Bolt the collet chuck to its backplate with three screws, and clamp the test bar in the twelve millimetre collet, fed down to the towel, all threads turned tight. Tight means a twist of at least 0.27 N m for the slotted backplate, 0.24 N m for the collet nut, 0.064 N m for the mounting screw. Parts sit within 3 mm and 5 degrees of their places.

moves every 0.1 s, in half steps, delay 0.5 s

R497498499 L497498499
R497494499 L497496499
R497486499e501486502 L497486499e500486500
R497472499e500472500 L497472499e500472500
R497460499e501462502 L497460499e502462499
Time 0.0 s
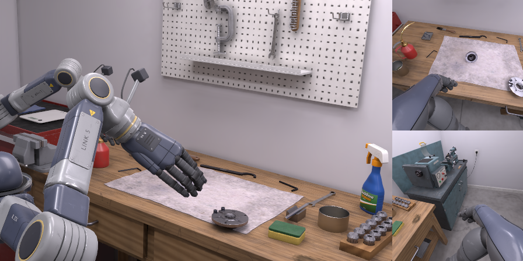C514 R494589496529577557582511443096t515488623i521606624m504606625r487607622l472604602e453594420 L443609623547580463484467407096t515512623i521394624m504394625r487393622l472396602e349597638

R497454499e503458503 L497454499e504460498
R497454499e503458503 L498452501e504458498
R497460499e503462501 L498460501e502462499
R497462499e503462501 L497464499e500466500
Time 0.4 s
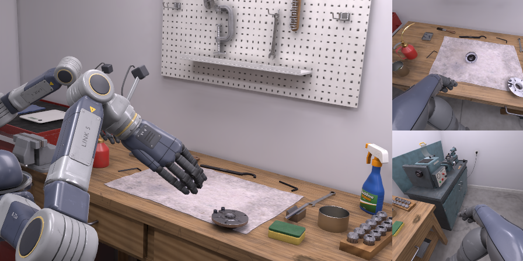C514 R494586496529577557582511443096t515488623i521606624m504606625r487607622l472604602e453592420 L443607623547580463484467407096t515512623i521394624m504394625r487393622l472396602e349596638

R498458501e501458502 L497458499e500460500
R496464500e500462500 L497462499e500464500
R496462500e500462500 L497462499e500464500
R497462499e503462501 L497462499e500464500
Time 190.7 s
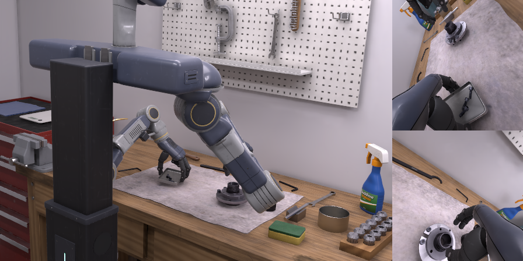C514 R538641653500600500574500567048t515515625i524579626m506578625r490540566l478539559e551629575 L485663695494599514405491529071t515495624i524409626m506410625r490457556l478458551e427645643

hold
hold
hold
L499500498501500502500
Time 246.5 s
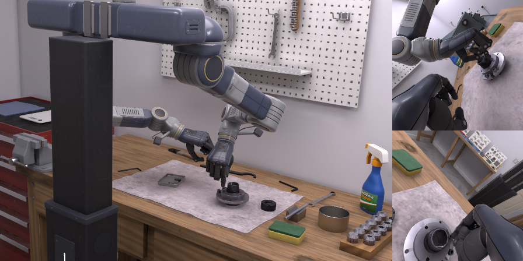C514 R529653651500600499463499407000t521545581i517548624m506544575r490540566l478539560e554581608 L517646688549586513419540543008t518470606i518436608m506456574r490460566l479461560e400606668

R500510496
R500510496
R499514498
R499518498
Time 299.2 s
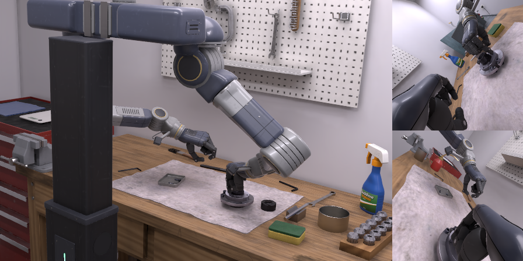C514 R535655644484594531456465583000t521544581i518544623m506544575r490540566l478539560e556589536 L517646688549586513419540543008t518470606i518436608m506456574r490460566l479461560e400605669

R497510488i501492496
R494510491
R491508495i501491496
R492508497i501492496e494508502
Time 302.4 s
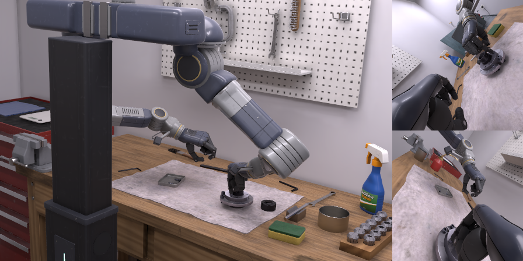C514 R536655643483594531456465583000t521544581i518542622m506544575r490540566l478539560e555589536 L517646688549586513419540543008t518470606i518436608m506456574r490460566l479461560e400605669

R491512504
R493512505
R497510503i501496498
R501508502i501497499
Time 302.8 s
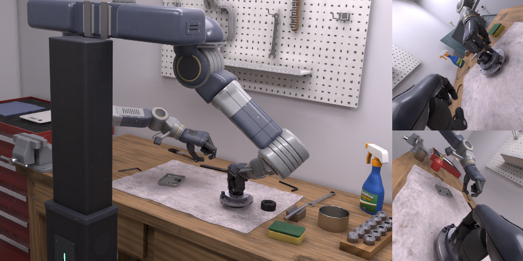C514 R536655642484594531456465583000t521544581i518545623m506544575r490540566l478539560e554589534 L517646688549586513419540543008t518470606i518436608m506456574r490460566l479461560e400605669

R500498500i500497499
R498488496i500497499
R498486496
Ri499501501
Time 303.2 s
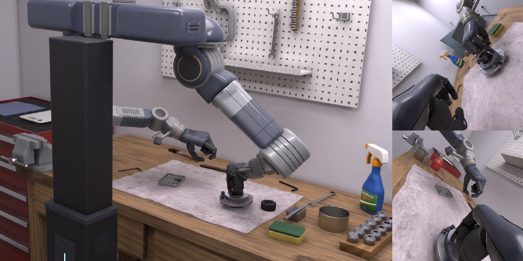C514 R535656644484594531456465583000t521544581i519540621m506544575r490540566l478539560e555589536 L517646688549586513419540543008t518470606i518436608m506456574r490460566l479461560e400605669

Ri498506503
Ri499506503
Ri499503501
R500494496494500496500i500502501
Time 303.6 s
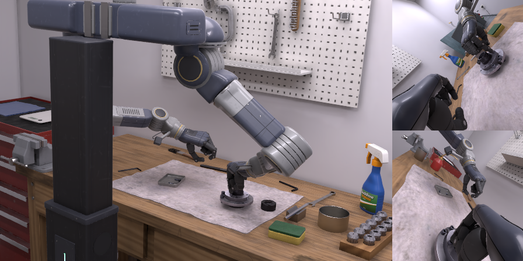C514 R535655644484594530456466583000t521544581i519538620m506544575r490540566l478539560e557588536 L517646688549586513419540543008t518470606i518436608m506456574r490460566l479461560e400605669

R501486493486500493500
R504478488478500489500i500502501e568414539
R505474485472500485500e579384561
R504476488477500486500e563392569
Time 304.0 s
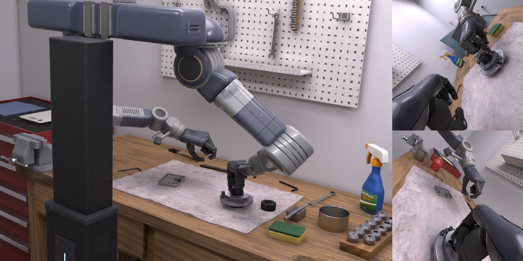C514 R535654644484594530456466583000t521544580i518545623m506544575r490540566l478539560e557587536 L517646688549586513419540543008t518470606i518436608m506456574r490460566l479461560e400605669

R501482493484500492500e539418558
R500490496 Le504504494
R498496496
hold
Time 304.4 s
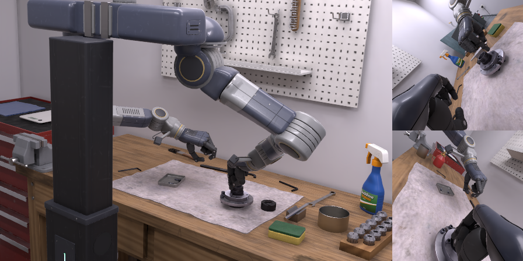C514 R536651642489597521454476586000t521544581i518547624m506544575r490540566l478539560e566576541 L517646688549586513419540543008t518470606i518436608m506456574r490460566l479461560e400605669

hold
Ri499502501
Rt506506503i498512503m500500505r500500501
Rt520521508i498546503m499508529r500499515l500499506
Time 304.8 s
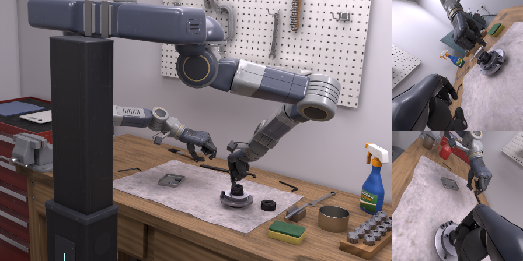C514 R538647640496600508453491588000t521544581i518547624m506544575r490540566l478539560e576558552 L517646688549586513419540543008t518470606i518436608m506456574r490460566l479461560e401605668

Rt529535506i503573489m498551550r497525547l497507528
Rt528542496i507576472m498595529r493577547l487543543
Rt515541482i509548473m500593497r493597516l479576522
Rt502526484i508520483r496577481l486573494
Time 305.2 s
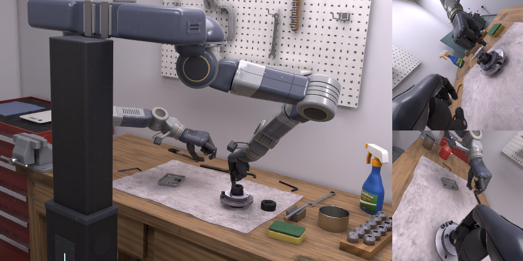C514 R538647640496600508453491588000t521544581i517548624m506544575r490540566l478539560e576558551 L517646688549586513419540543008t518470606i518436608m506456574r490460566l479461560e401606668

Rt495513489i505505494m501516489r500525487l495532489
Rt496501501i503500499m500499501r500505496l500508494
Rt498492510i502490508m500451520r501478513l501493505
Rt493484517i503483513m501403499r504426510l508457512
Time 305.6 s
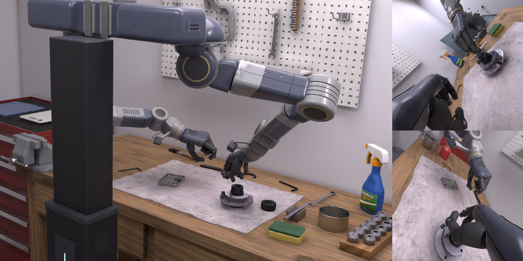C514 R538647640496600508453491588015t552578590i519621617m503596627r487568616l474549592e576558551 L517646688549586513419540543008t518470606i518436608m506456574r490460566l479461560e401606668

Rt484479516i502477514m501406456r507403472l517425489
Rt481484510i501484508m500447442r506431440l516435459
Ri500493502r503476448l515471455
Rt494497501i500500499l504497476
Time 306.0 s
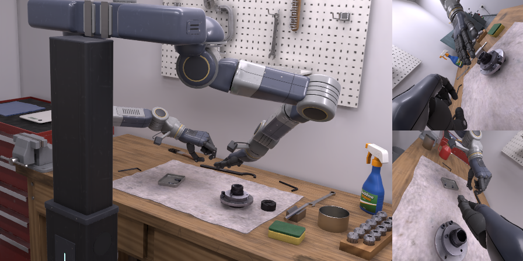C514 R538647640496600508453491588024t555604573i527638603m504647608r483638605l459615592e576558551 L517646688549586513419540543008t518470606i518436608m506456574r490460566l479461560e401606668

Rt499497501i500502498m500500494l500499493
R500500500499496498500t499500499i501503498m500501495r500500498l500500497
R512500504496476495500t500499500i501503498l500501497e491534495
R526498507494452496500t500499500i501504498
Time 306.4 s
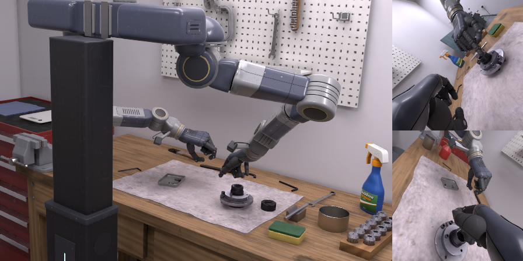C514 R538647640496600508453491588000t539583593i529611622m505540579r490538582l475541582e576558551 L517646688549586513419540543008t518470606i518436608m506456574r490460566l479461560e401606668

R532496509494440496500t500499500i500503498
R532496515495426493500i500504497e504524568
R532498521494410490500i500504497e505516602
R525502524495402489500i501504497
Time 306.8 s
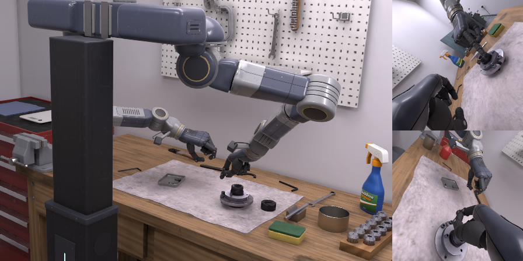C514 R538647640496600508452491587000t533579594i528606624m506540565r490537559l478536557e576558551 L517646688549586513419540543008t518470606i518436608m506456574r490460566l479461560e401606668

R517504526497400486500i501504497
R501506530498400486500i501504497
R488508533501400487500
R472514533506400487500
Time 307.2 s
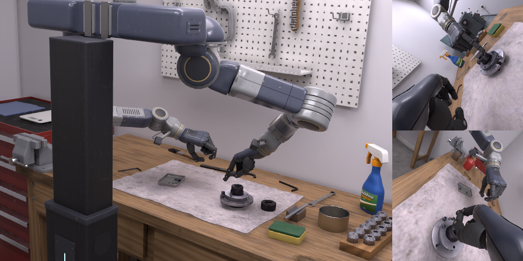C514 R545647642498600502419497558000t533578594i528606624m506540564r490537558l478538555e574567558 L518646688549586513419540543008t518470606i518436608m506456574r490460566l479461560e401606668

R463516530507400486500
R470512521505430491500
R486504508503472497500
hold
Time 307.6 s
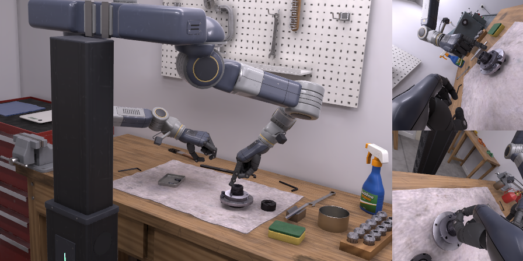C514 R550648648506600502401507486000t533578594i528606624m506540564r490537558l478538555e573565585 L518646688549586513419540543008t518470606i518436608m506456574r490460566l479461560e401606668

hold
hold
hold
R500504496493500505500
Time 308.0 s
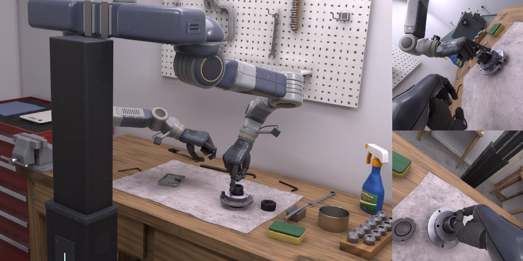C514 R543651656510599512434516427000t533578594i528606624m506540564r490537558l478538555e565563605 L517646688549586513419540543008t518470606i518436608m506456574r490460566l479461560e400606668

R502510495486500508500
R500510496
R499508498
R499508498500500500500
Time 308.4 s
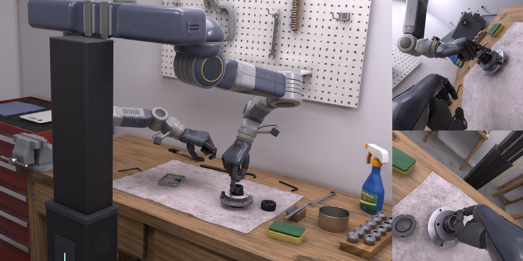C514 R543651655510599513434516426000t533578594i528606624m506540564r490537558l478538555e565563605 L517646688549586513419540543008t518470606i518436608m506456574r490460566l479461560e400606668

R502510495500508500500i500504497
R518508480500550500500i500503497
R535506464502594499500i501503497
R536506451502612499500i501503496
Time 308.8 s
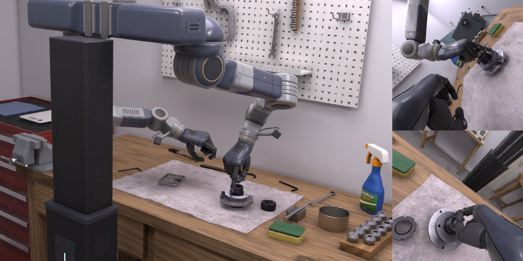C514 R543653655506600506434509426000t533578594i528606624m506540564r490537558l478538555e563565607 L517646688549586513419540543008t518470606i518436608m506456574r490460566l479461560e400606668

R527504444502616499500i500503497
R512502439504616498500i499500499
R497500441501616497500
R485500448501608497500i499500500
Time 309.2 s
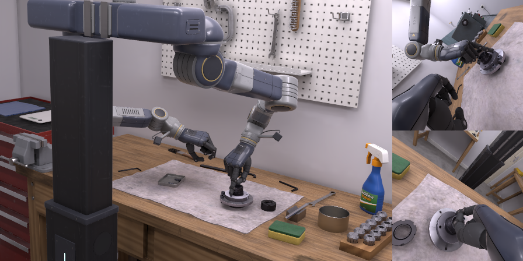C514 R545654653507600504423508437000t533578594i528608623m506540564r490537558l478538555e564567604 L517646688549586513419540543008t518470606i518436608m506456574r490460566l479461560e400606668

R479500454501598497500i500499500
R480500467502574499500i500499501
R490500485502536499500
hold
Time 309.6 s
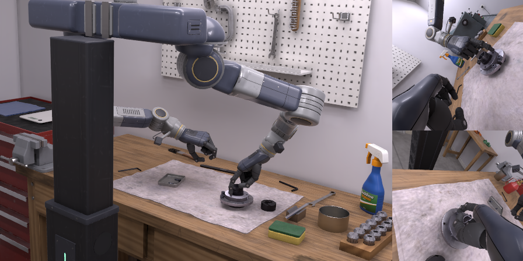C514 R551655642508600498402508517000t533578594i529611619m506540564r490537558l478538555e574568573 L518646688549586513419540543008t518470606i518436608m506456574r490460566l479461560e400606668

Ri499499501
Ri499498502
R498496496500500500500
R498488496503498503500
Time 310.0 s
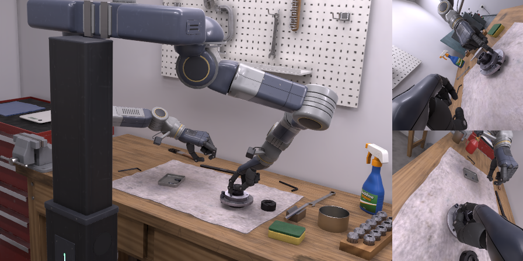C514 R548655632505600493437509577000t533578594i529611619m506540564r490537558l478538555e574563551 L517646688549586513419540543008t518470606i518436608m506456574r490460566l479461560e401606668

R496476502506498504500i499498501e492510480
R486460508510498509500i500500501e490510476
R474454515513496510500i500501500
R460454525515496511500
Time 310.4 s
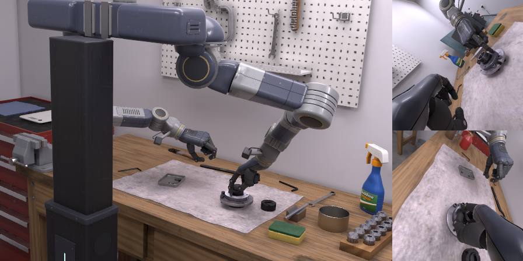C514 R548655632505600493440508579000t533578594i529611620m506540564r490537558l478538555e574563550 L518646688549586513419540543008t518470606i518436608m506456574r490460566l479461560e401606668

R459462527513496510500
R466476522509498507500
R478488515
R491494506501500502500
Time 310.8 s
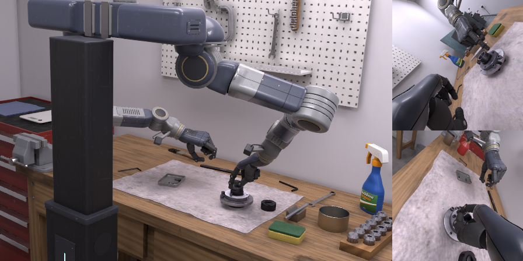C514 R546650632500600498439502579000t533578594i528609622m506540564r490537558l478538555e573564546 L518646688549586513419540543008t518470606i518436608m506456574r490460566l479461560e401606668

hold
hold
hold
hold
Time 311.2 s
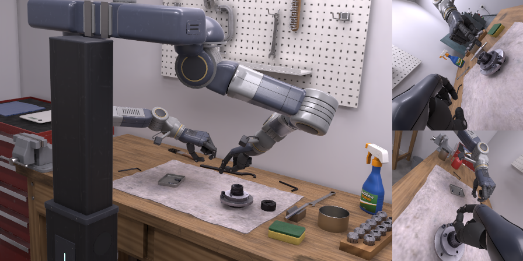C514 R539642638494600507437490577000t533578594i528610622m506540564r490537558l478538555e572566545 L517646688549586513419540543008t518470606i518436608m506456574r490460566l479461560e401606668

R497500499
Rt499493508i498500500
Rt497473523i494498501m500501503r500501501
Rt491439531i491497502m501501505r500500502l501500501
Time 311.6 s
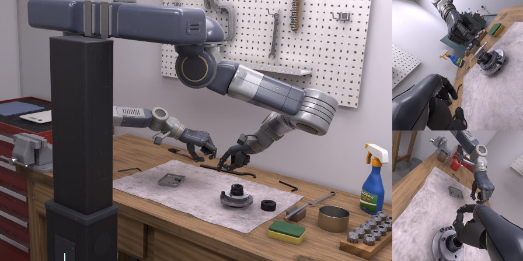C514 R538641639493599508437489577000t533578594i528610622m506540564r490537558l478538555e572566546 L517646688549586513419540543008t518470606i518436608m506456574r490460566l479461560e401606668

Rt487425521i491496502m501502508r500501505l501500502
Rt486441506i493497501m500502507r500503507l501501504
Rt490465496m500502505
hold
Rm500501501
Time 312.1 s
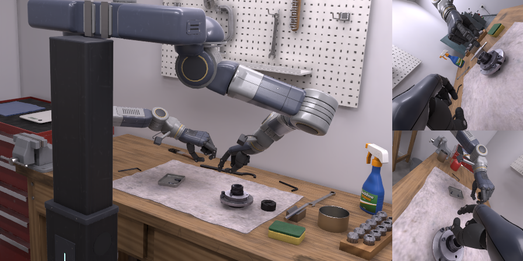C514 R538641639493599508437489577009t530550618i522609623m506541567r490538559l478538555e572566546 L517646688549586513419540543008t518470606i518436608m506456574r490460566l479461560e401606668

Rl500500501
Rt500503501i500492502
Rt500511501i500483499
R496500500503500501500t500511501i500483496
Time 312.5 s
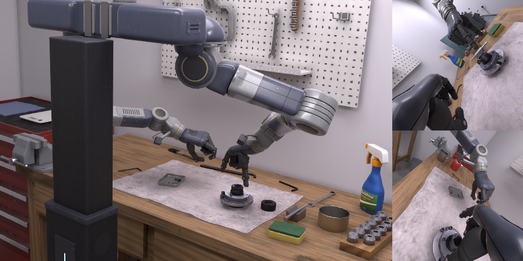C514 R538641639493599508437489577068t516491624i516606623m506543574r490540566l479539559e572566546 L517646688549586513419540543008t518470606i518436608m506456574r490460566l479461560e401606668

R492500501t500511500i500487489
R493502503503500501500t500509496i501488485
R491502504503498503500t500511489i501489488
R491502504t501512483i501490494
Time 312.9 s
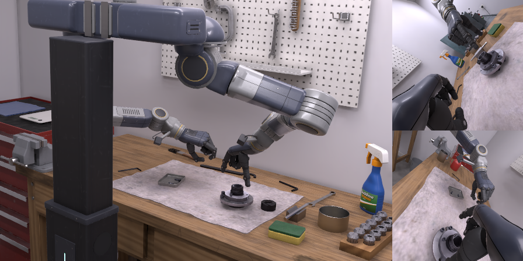C514 R538641639493599508437489577067t515490624i516600625m506543575r490541566l479539560e572566546 L517646688549586513419540543008t518470606i518436608m506456574r490460566l479461560e401606668

R491502504503500501500t501510486i501491499
R491502504505500502500t501511492i501490500
R493500503t500511498i500495500
R493500503503498503500t500511500i500496500
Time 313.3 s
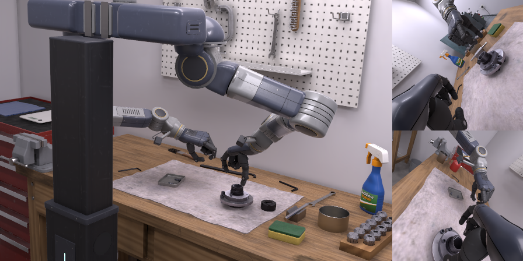C514 R537642640492599509437487576040t516506622i516578611m506543575r490541566l479539560e572567546 L517646688549586513419540543008t518470606i518436608m506456574r490460566l479461560e401606668

R491502504503498503500t501508500
R491502504t500498500i500496499
R491502504503500501500t500502497i501491496m500500498r500500498l500501498
R491502504505500502500t500501500i500499500m500500499r499500500l500501500
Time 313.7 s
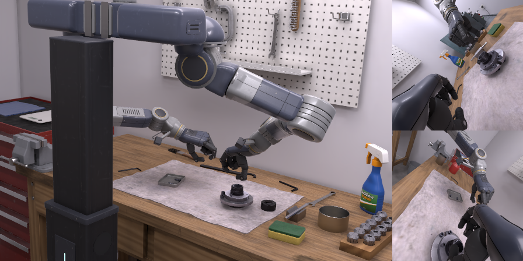C514 R535642641489599512437484576017t517522606i517566608m506543575r490541566l479539560e571570545 L517646688549586513419540543008t518470606i518436608m506456574r490460566l479461560e401606668

R493502503503500503500t501503500i500503501m500500501
R493502503503498503500m500500501r500500501l500500501
R491502504t500501500
R491502504503500501500
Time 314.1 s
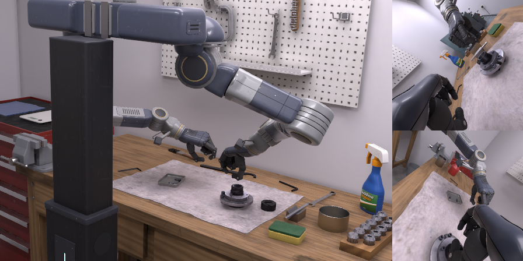C514 R533643642488598514436482575011t517527607i518563607m506543574r490541566l479539560e570572546 L517646688549586513419540543008t518470606i518436608m506456574r490460566l479461560e401606668

R492504501503500501500
R494508500503500501500
R494516500503500501500
R496524500
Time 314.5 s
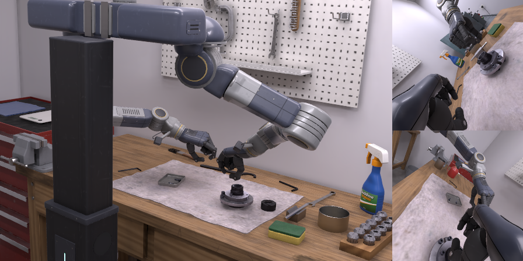C514 R532644643485598517436478574008t518530606i518564608m506543574r490541566l478540560e569574545 L517646688549586513419540543008t518470606i518436608m506456574r490460566l479461560e401606668

R499528498
R499528498
R497528499
R497526499
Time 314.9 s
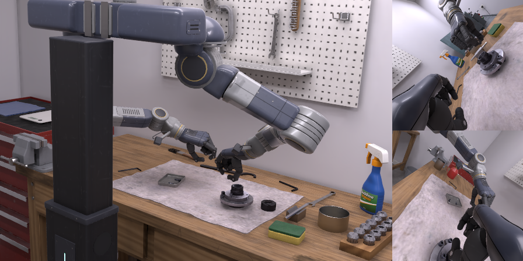C514 R530645644485597518436476573008t517531606i518564608m506543574r490541566l478539560e568576545 L517646688549586513419540543008t518470606i518436608m506456574r490460566l479461560e401606668

R499524498
R497520499
R497514499e490516502
R499510498
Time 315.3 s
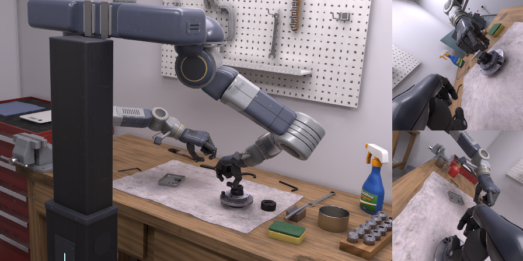C514 R530652644484597519437476573008t517531606i518564608m506543574r490541566l478539560e565582546 L517646688549586513419540543008t518470606i518436608m506456574r490460566l479461560e401606668

hold
hold
hold
R501500502
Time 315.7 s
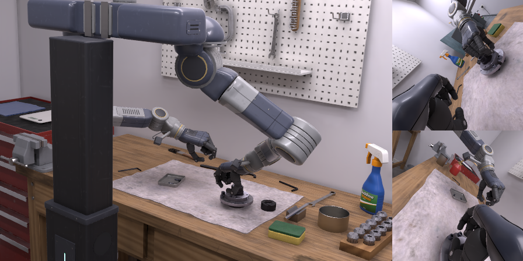C514 R530657644484597519436476573008t517531606i518564608m506543574r490541566l478539560e564584546 L517646688549586513419540543008t518470606i518436608m506456574r490460566l479461560e401606668

R502502504
R501504502
R501504502
R500502500498500501500
R500502500t499499501
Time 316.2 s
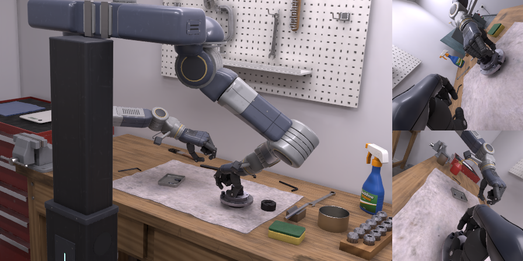C514 R531658644485597519436476573008t517531606i518564608m506543574r490541566l478539560e562586546 L517646688549586513419540543008t518470606i518436608m506456574r490460566l479461560e401606668

hold
hold
R495502504502498499500t499498502
R493504509
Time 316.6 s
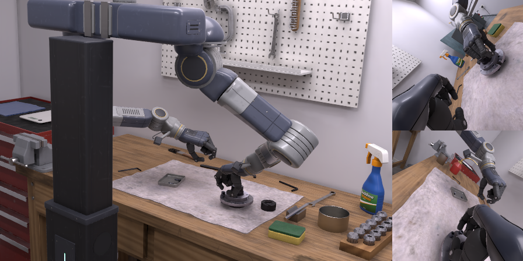C514 R531658645484597518437476573007t518531606i518564608m506543574r490541566l478539560e563586547 L517646688549586513419540543008t518470606i518436608m506456574r490460566l479461560e401606668

R490506513502500499500
R489504515t498499501
R487502516t497499501
R488500513t497500500
R494500507
